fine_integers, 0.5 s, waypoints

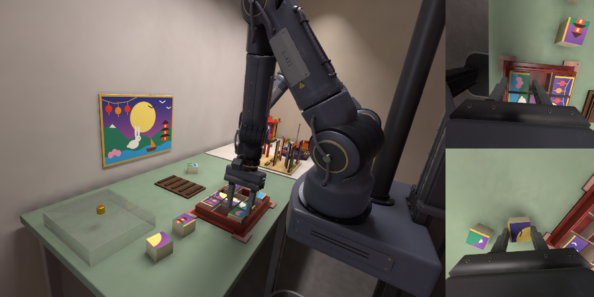R 442 -96 59, 0 0 -100, -62 78 0, 45. L 291 192 64, -1 15 -99, 100 6 0, 53. Base. Camera 27 704 404, 53 -80 -27, -81 -58 10
44194,-9584,5857,10384,-29644,-22,4537,29106,19169,6437,-20732,-22044,-1598,5337,0,0,0

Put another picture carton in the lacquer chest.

42077,-177,10996,17162,-26313,-29,4289,33514,24678,8613,-21628,-21894,-841,5337,3,1,0
